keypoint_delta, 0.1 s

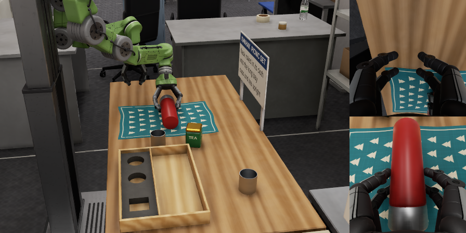R -44 767 1593, 6 77 -64, -100 0 -10, 57, tips 19 -36 146, 18 36 146, -18 34 146, -18 -35 146. L -200 711 1772, 0 100 0, 99 0 10, 36, tips 18 26 147, 18 -26 147, -18 -26 147, -18 26 147. Base. Camera 806, -1 45 89, 100 2 0

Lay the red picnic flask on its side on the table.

R500500499486501500515501503t500515497i500478494m501478494r501521495 L500500500505500501496500500i500500500m500500500r500500500 B500500500
